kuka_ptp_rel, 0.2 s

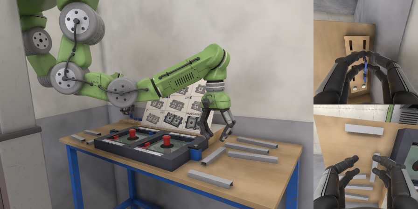R joints 50 -19 79 54 120 148 -27, 341 -508 121, 0 0 -100, -12 99 0, 32, tips 18 -24 147, 18 24 146, -18 24 147, -18 -24 147. L joints 11 26 31 43 151 102 -43, 682 299 64, 27 0 -96, 96 0 27, 0, tips 18 7 146, 18 -6 146, -18 -8 146, -18 9 146. Torso joints 715. Base. Camera -318 -818 351, 75 64 -16, 64 -76 -7

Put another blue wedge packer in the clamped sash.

R: GRIP(31.3)
L: PTP_REL {A1 -2.25, A2 -7.32, A3 6.86, A4 5.30, A5 -3.70, A6 7.18, A7 -3.52}
